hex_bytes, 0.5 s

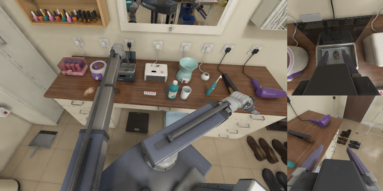R 622 592 348, 79 59 19, 24 0 -97, 80. L -160 661 824, 4 88 47, 100 0 -9, 45. Camera 802, 0 81 58, 100 0 0

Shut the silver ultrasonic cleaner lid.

80080080080080080000089B81C6F67FBA597FCF11
